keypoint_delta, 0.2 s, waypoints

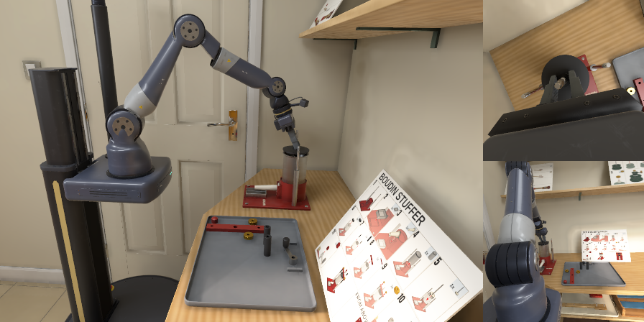R 209 323 1108, 42 91 -7, -16 0 -99, 24. Base. Camera 546, 1 33 94, 100 -2 0

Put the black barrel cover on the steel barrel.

R500509500495499477503499522 B500500500
